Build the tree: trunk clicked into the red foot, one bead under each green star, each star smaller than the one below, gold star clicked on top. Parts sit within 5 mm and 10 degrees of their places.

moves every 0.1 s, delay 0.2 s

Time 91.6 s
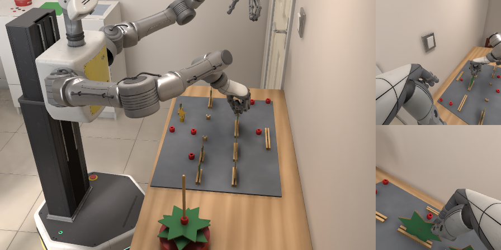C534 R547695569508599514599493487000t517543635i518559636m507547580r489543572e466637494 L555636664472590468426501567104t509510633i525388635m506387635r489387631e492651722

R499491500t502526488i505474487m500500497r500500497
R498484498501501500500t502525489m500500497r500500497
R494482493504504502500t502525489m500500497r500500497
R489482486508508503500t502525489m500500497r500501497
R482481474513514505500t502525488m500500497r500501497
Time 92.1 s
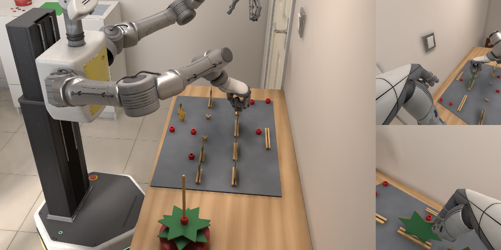C534 R547692569508599514599493487000t518545634i518557635m507547575r489543566e466636494 L555636664472590468426501567104t509510633i525388635m506387635r489387631e492651722

R476481462517518507500t502525488m500500497r500501497
R471481454520520508500t502525488m500500497
R468481450520520508500t502525488m500501497r500501498e454501464
R467482447520520508500t502525489e450502466
R468483446519519508500t502525489r500502499e449504470
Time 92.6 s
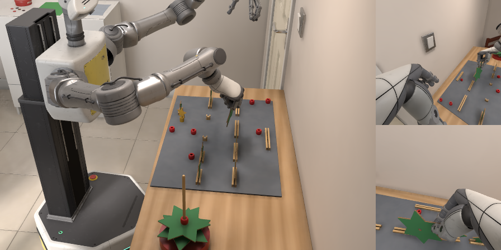C534 R537682554506593537592510461000t518545633i518558635m507547570r489545562e452635480 L555636664472590468426501567104t509510633i525388635m506387635r489387631e492651722

R469485446519518508500t502525488i505473486e448505474
R469485445519518507500t502525488e447503479
R469486444518517507500t502525488
R469486444518517507500t502525488
R470487443518517507500t502525489
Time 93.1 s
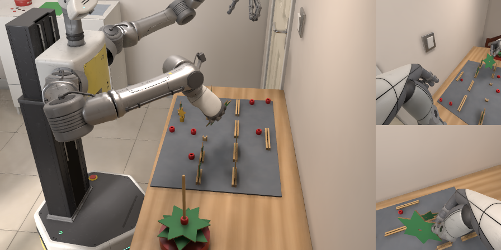C534 R523673529511577562572537442000t518545634i518558635m507548568r489547560e422636464 L555636664472590468426501567104t509510633i525388635m506387635r489387631e492651722

R471488443518516507500t502525489
R472489443518516507500t502525488
R472489443518517506500t502525488
R472490443519517506500t502525488
R473491444519516506500t502525488
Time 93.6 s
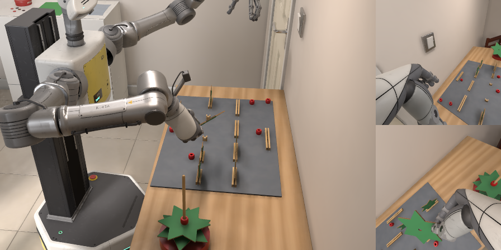C534 R507665496527553580544567440000t518545634i518558635m507548568r489547560e396637459 L554636664472590468426501567104t509510633i525388635m506387635r489387631e492651722

R475492444519516507500t502525489
R476492444519516507500t502524489
R477493444519517507500t502525489
R478495446519517507500t502525488
R480497450519516507500t502525488
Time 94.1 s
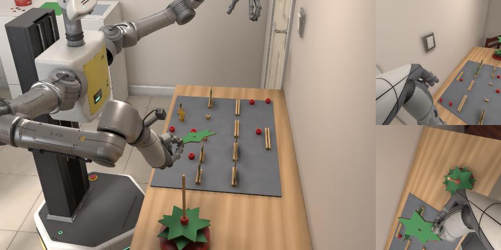C534 R494659465548529583517590459000t518545634i518558635m507548568r489547560e382636460 L554636664472590468426501567104t509510633i525388635m506387635r489387631e492651722

R484499456518515507500t501525488
R489501466514512506500t501525489
R493503476510508504500t501524489
R496507488506505502500t501524489
R498510496t501525489
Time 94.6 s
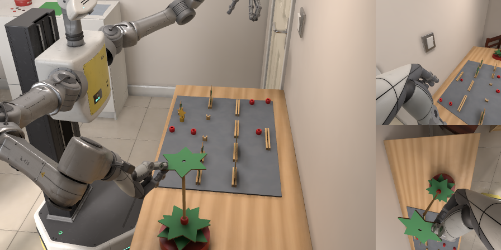C534 R486657438568510572497599489000t518545633i518558635m507548568r489547560e383638459 L554636663472590468426501567104t509510633i525388635m506387635r489387631e492651722

R499506500t501525489
Rt501525489
Rt501525489
Rt501525488
R499499501t501525488
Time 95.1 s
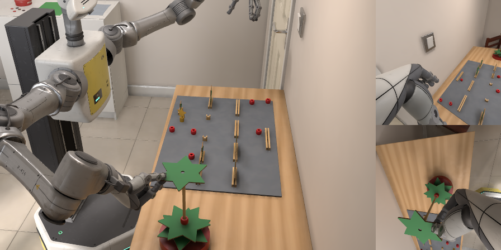C534 R485661434571508570494600494000t518545634i518558635m507548568r489547560e384639458 L554636663472590468426500567104t509510633i525388635m506387635r489387631e492651722

Rt501525489
R500499502t501524489
R501499504t501524489
R501500504t501524489
R499501502t501524489
R499502501t501524489
R499505501t501524489
